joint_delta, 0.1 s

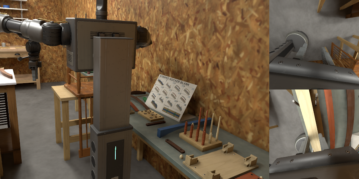R joints 84 42 -112 99 -62 -12 -35, 508 -315 170, 8 0 -100, 0 -100 0, 31. L joints 102 45 -115 118 -72 0 52, 452 310 290, 0 0 -100, 95 -32 0, 48. Torso joints 897. Base. Camera -1185 491 667, 83 -49 -27, -49 -87 5

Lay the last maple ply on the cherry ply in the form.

R499499500497501501497469 L500499500500500500501500 B500500500
